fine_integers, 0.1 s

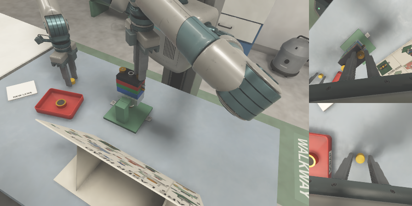R 501 -216 866, 0 0 -100, -85 -53 0, 44. L 410 129 1068, 0 0 -100, 31 95 0, 23. Camera 791 497 1495, -54 -41 -73, -68 73 9
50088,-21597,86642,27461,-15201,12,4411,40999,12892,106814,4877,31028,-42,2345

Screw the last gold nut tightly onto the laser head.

50076,-21602,86665,27463,-15201,9,4411,40996,12912,106841,14244,28012,-42,0
